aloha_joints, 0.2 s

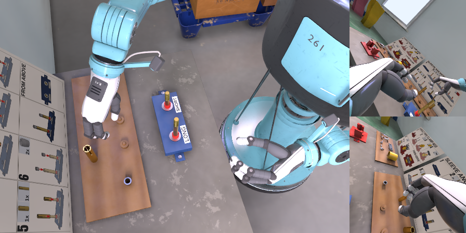R joints 73 40 -46 91 55 -79 19, 628 -228 127, -1 0 -100, 95 31 -1, 28, tips 15 25 124, 23 68 125, 7 68 126. L joints 1 13 -32 129 -15 -24 109, 459 9 123, 43 -90 0, -90 -43 0, 31, tips 15 -23 124, 21 -70 125, 4 -70 125. Torso joints 226. Base. Camera 722 67 720, -32 -32 -89, -74 68 3
[0.023, 0.234, -0.553, 2.244, -0.255, -0.422, 1.904, 0.33, 0.015, -0.023, 0.124, 0.021, -0.070, 0.125, 0.004, -0.070, 0.125, 1.269, 0.691, -0.806, 1.596, 0.960, -1.377, 0.333, 0.30, 0.015, 0.025, 0.124, 0.023, 0.068, 0.125, 0.007, 0.068, 0.126, 0.226, 0.000, 0.000, 0.000]

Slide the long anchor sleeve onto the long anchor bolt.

[0.023, 0.236, -0.553, 2.244, -0.254, -0.421, 1.905, 0.33, 0.015, -0.024, 0.124, 0.021, -0.069, 0.126, 0.004, -0.070, 0.125, 1.337, 0.583, -0.822, 1.344, 0.934, -1.307, 0.221, 0.30, 0.015, 0.025, 0.124, 0.024, 0.069, 0.126, 0.007, 0.068, 0.126, 0.226, 0.000, 0.000, 0.000]
